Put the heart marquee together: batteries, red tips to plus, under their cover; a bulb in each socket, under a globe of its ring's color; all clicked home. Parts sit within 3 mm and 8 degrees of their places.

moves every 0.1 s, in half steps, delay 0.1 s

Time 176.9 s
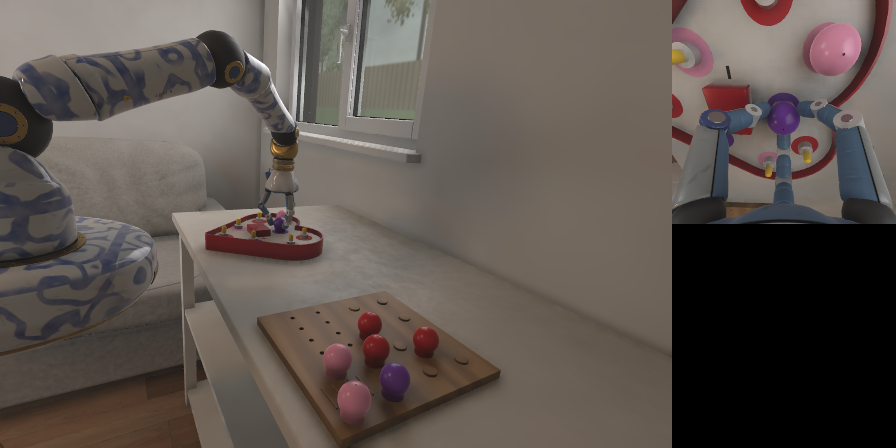C516 R469574499500600500600500508037t500473646i523513646m477512646e445479428

R500482500t500498500m499501500
R501466494t500494500i505503500m495504500
R509456476t500492500i508505500m492505500
R521458455
R532470429t500496500e524452442
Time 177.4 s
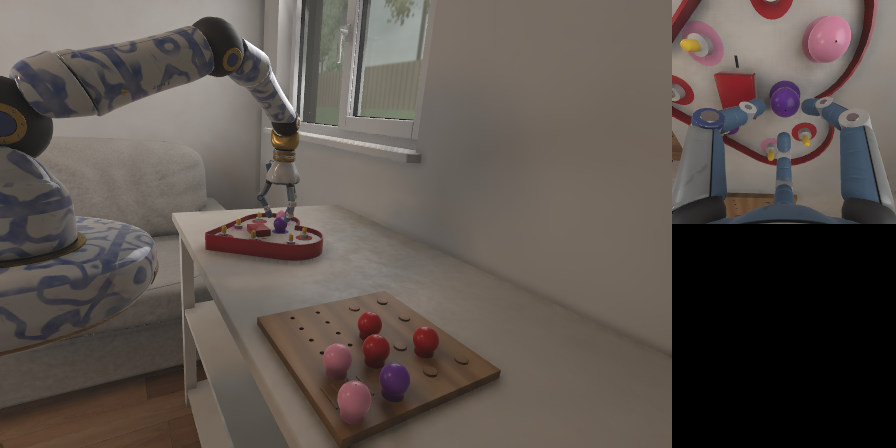C516 R470567496500600500600500508051t500466646i529516647m471516647e445474425

R539486412
R543496404m499501500
R544498401
R544498401
R544500401
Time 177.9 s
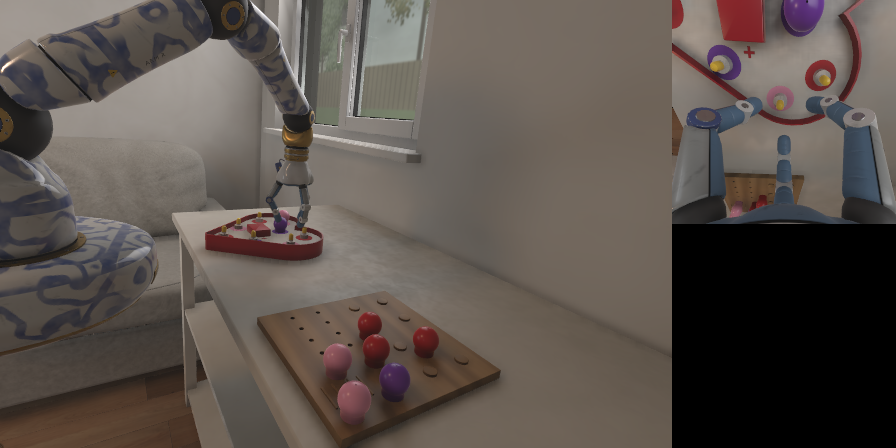C516 R481564471500600500600500508057t500464646i532518647m468518647e451462408

R543500404
R543500404e514482438
R545500402e513484436
R545500402e509486438
R543500404e507488442
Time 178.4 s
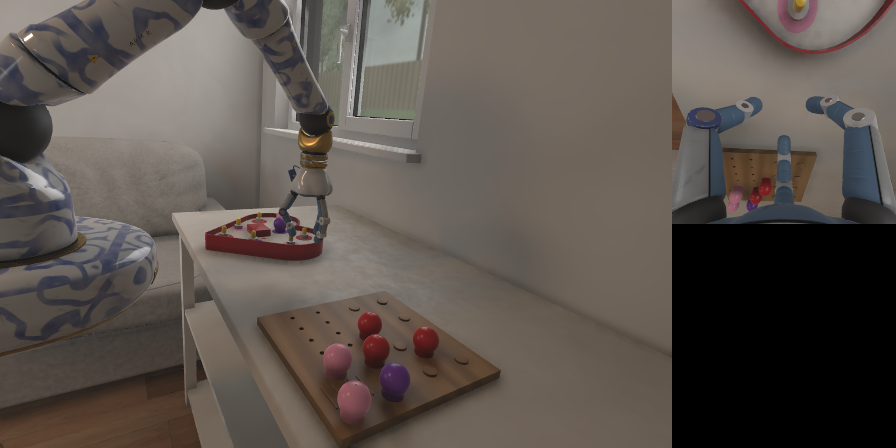C516 R493564444500600500600500508057t500464646i532518647m468518647e454455391

R543500404e506490444
R543500404e504492445
R543500404e504496445
R543500404e505498446
R543500404499500498500e504500448
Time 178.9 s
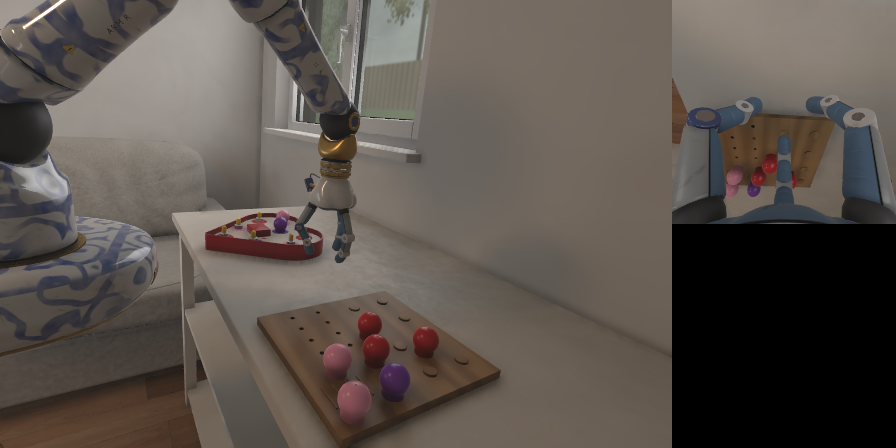C516 R504564418499600501600501508057t500464646i532518647m468518647e456452375

R545500402
R545500402
R543500404
R542502405
R537508418
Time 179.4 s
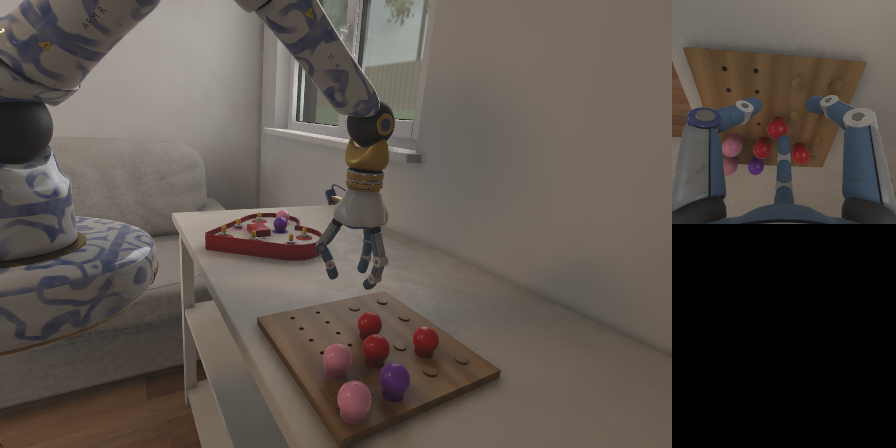C516 R516564391500600500600500508057t500464646i532518647m468518647e457454361

R530518436
R518522460
R509522481
R504516495
R502510499
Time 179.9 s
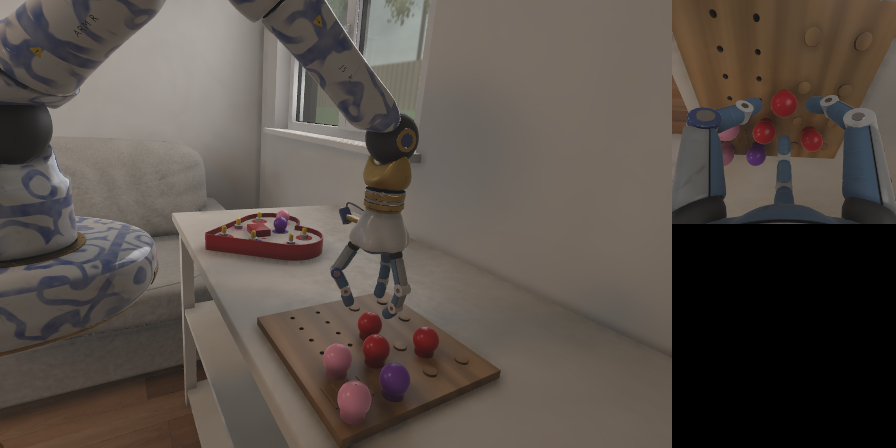C516 R521569379500600500600500508057t500464646i532518647m468519647e460458354

hold
hold
hold
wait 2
R500516500t500504500i496498500m504497500e507512492
R500532500
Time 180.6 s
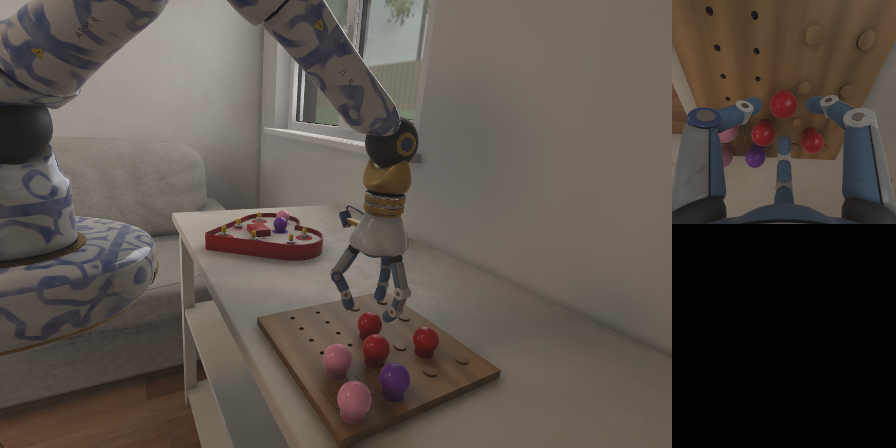C516 R521571379500600500600500508056t500464646i531518647m469518647e461460354

R502534499i496498500m504497500
R500526500t500504500i496498500m504498500
R499518498i496498500m504498500
R500510500t500504500i496497500m504498500
Rt500504500i496497500m504498500
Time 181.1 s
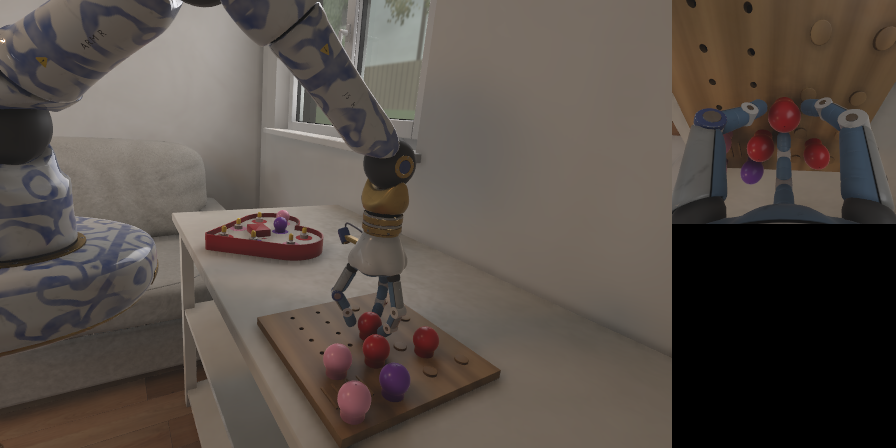C516 R521577378500600500600500508044t500470646i526515647m475515647e463463354

Ri496497500m504498500
R500500500t500504500i496498500m504498500
Rt500499500i499500500m504498500
R500500500500502500500t500502500i496498499m503498499
Rt500506498i491495496m508495496
Rt500508497i489494495m509495495
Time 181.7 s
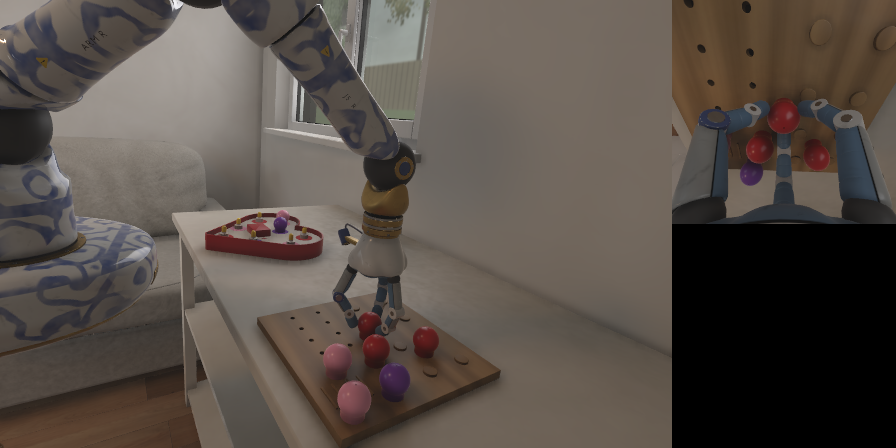C516 R521578379500600500600500508037t500472646i523513647m478512647e463463354

Ri490494496
Rm508496497
R500498500i491494496
R500488500
R498476501
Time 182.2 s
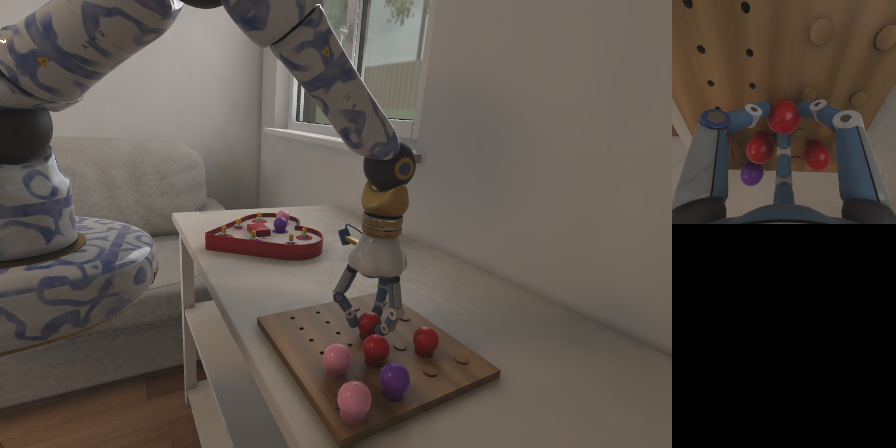C516 R521577379500600500600500507034t500474646i522512646m479512646e463463354

R497456500500498500500
R497438502
R486430525500498500500
R474434552500496500500
R461458576500496500500t500508497i490493495m510495496
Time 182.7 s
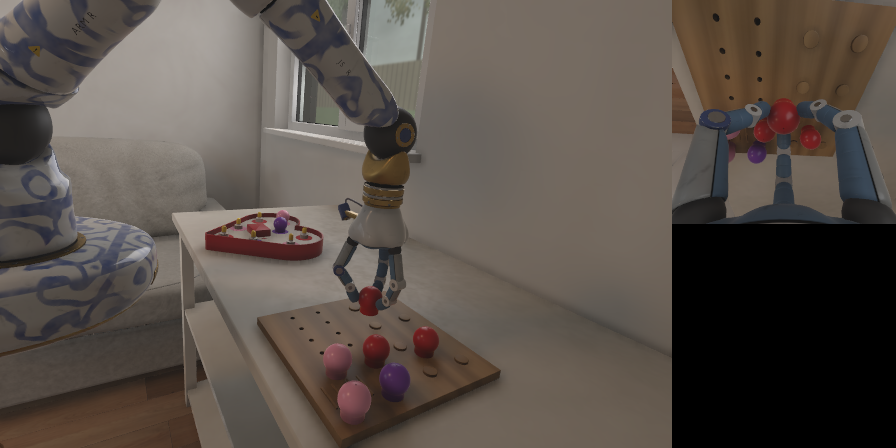C516 R519563382501600500600499509034t500474646i522512646m479512646e456453357

R454484589500496503500t500509497i489492495m511494495
R451498596500496503500m512494495e494488539
R450500597500496500500i488492495e495492541
R448500595500496500500
R450500597501496502500
